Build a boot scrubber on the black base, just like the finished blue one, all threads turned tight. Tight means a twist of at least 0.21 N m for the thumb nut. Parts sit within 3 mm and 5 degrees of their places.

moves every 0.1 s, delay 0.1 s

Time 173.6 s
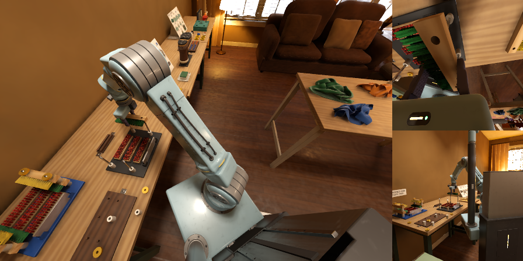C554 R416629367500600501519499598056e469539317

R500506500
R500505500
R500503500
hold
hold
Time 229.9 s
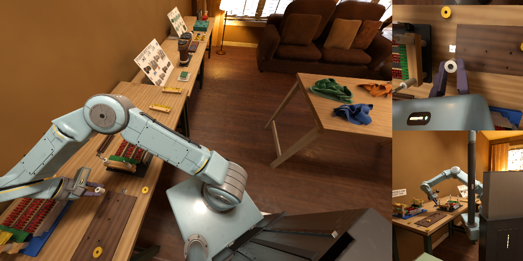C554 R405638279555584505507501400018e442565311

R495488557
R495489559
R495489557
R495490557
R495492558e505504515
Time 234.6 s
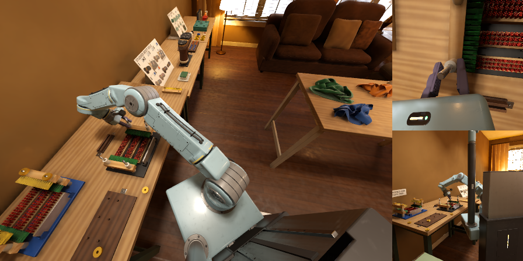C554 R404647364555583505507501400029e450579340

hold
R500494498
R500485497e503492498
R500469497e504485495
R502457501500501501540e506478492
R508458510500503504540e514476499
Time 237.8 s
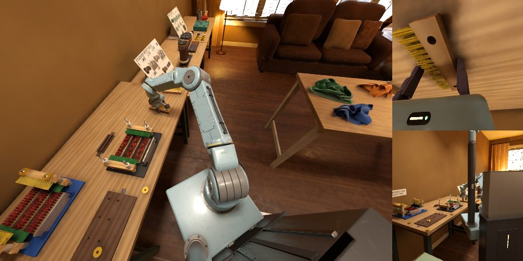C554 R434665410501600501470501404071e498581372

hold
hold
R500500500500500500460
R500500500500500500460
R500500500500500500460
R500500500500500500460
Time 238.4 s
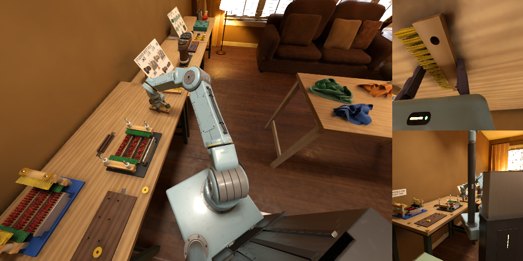C554 R435666411501600501470501404061e498581372

R500500500500500500490
R500500500500500500490
R500500500500500500490
hold
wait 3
R500493500
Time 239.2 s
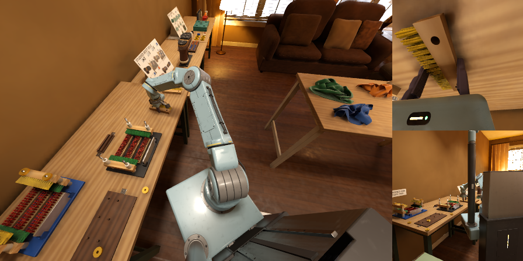C554 R435666411501600501470501404056e498581372

R499485498e503494498
R497475488
R496470477500499500500
R493465465
R492467458500499500500
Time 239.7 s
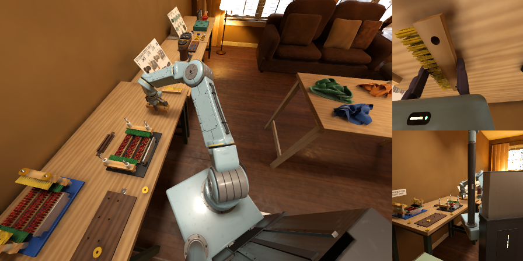C554 R433654404501600502471502404056e500574370

R491467455499498499500
R490466454499498499500e501471482
R490467454
R491468454500499500500
R491469453500498500500
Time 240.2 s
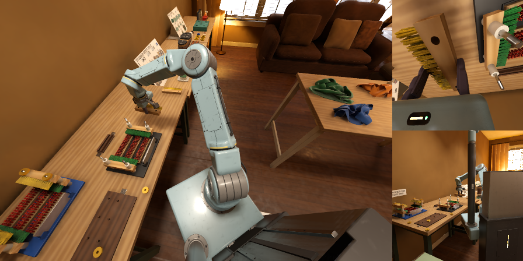C554 R428636379501600501473502404056e501556359

R490472452
R489482449499498500500e494483481
R489493447e492489485
R489499446500498500500e488491485
R488501444500498500500
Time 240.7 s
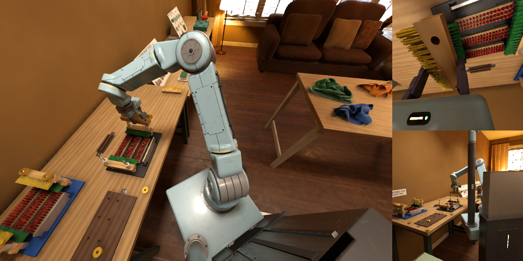C554 R422626351501600501476501403056e498545348

R488502444500498500500
R489502446
R490501449499498500500
R491501455e483499489
R494501467500499500500e487501492
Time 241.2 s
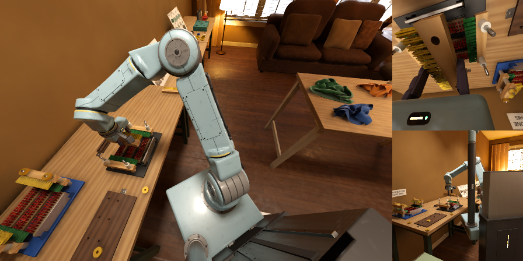C554 R416627321501600501480501402056e489541338

R496501480
R498500492
hold
hold
R497500496
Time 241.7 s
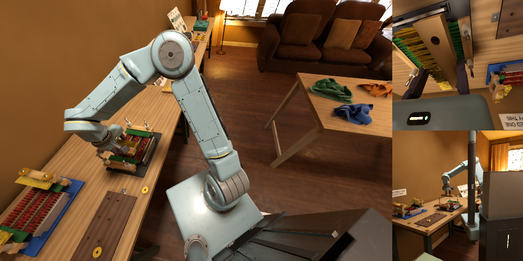C554 R415627314500600501480501402056e484541335

R492500492
R487501487
R483503484
R485506485
R489507489
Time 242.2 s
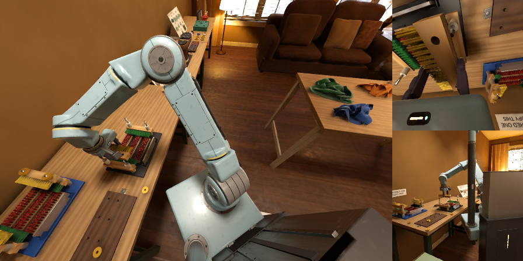C554 R408628308501600501480501402056e479542333

R495507495
R498507499
R500506500
R500505499
hold
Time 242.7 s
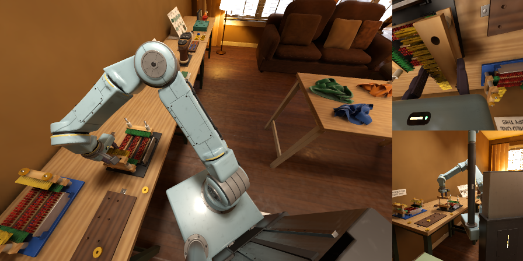C554 R406632306500600501480501402056e474545332

R500501500
hold
hold
R500503500
R501508500
R500514500e494509506
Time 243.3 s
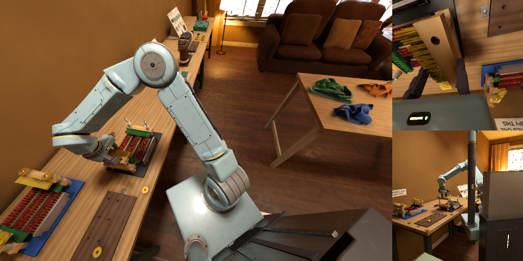C554 R406633305500600501480501402056e473545333

R500518500e492511507
R500516501e493508504
R500510500
R500505500
hold
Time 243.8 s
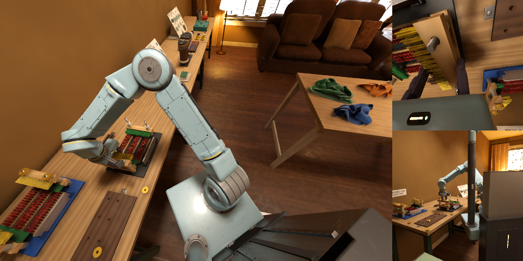C554 R406641305500600501480501402056e470550335

hold
R500500500500500499510
R500500500500500499509
hold
hold
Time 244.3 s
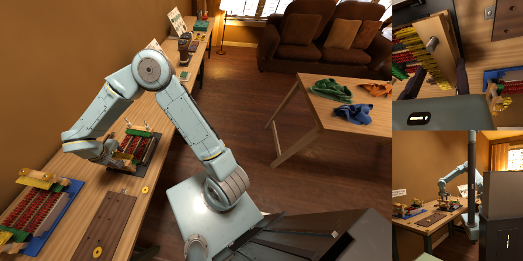C554 R406641306501600501480502402065e470550335

hold
hold
R500493498
R500485497
R501471501500502500500
R504461510499506499507
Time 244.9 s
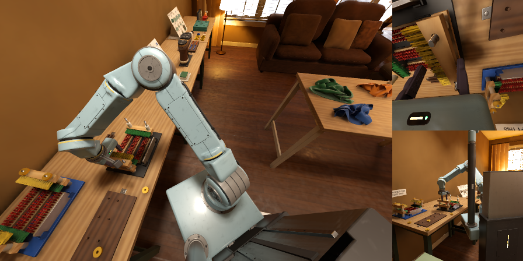C554 R406636305501600501480501402065e471548334

R512468527498515495500
R519481544497524492500e523494511
R522490552496529492500e523499517
R523494553495530492500e522502518
R523495553494530492500e520504518
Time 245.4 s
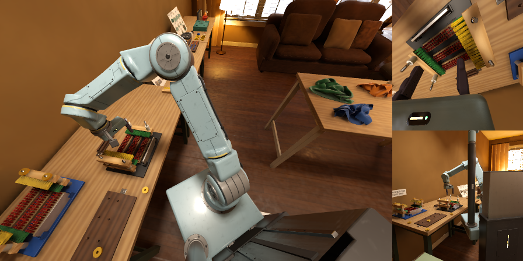C554 R415623325511599494444501417072e483542336

R522495553493530493500e519505519
R522495553492531494500e519507519
R522495553492530494500e519510520
R521497552491530495500
R520500551491530497500
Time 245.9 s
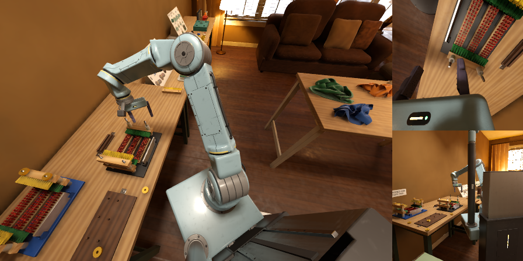C554 R426620351513596474410501457072e495545347

R519507552491529498500
R519512552491529499500
R518515551491529500500
R518515552491530502500e522527526
R518515553491529503500
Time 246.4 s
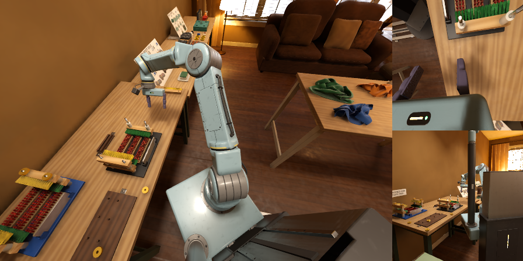C554 R438625383493588453402501518072e504555359

R518514552491529504500
R517514552492529504500
R518515554493529505500
R517515554494529506500
R517514555494530507500
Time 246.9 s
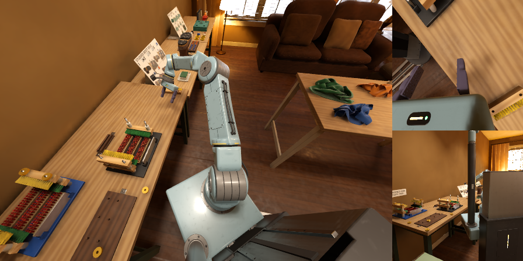C554 R448633412459578454426501568072e515571371

R517514555495530508500e521532514
R517514555496529509500e520533512
R518514556497529509500e517532510
R517514556498530509500
R518513557499530510500
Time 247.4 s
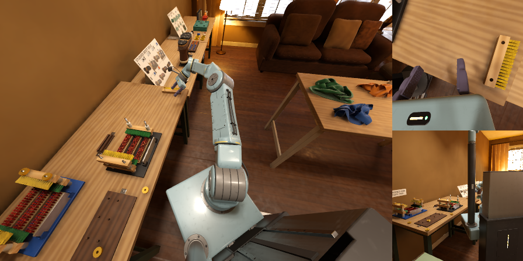C554 R457640439430568476468501595072e525589379

R518513557500529510500
R518513555501528509500
R516512548502525508500
R510511533502517505500
R505511518501509502500
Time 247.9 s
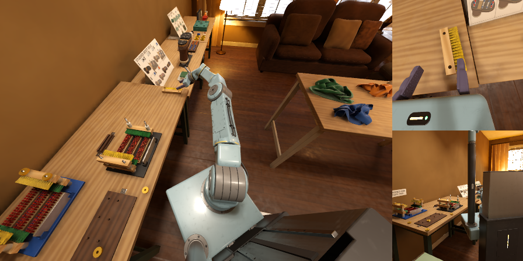C554 R468648471418553520524501597072e527607382

R500506506501503501500
R499502502
hold
hold
hold
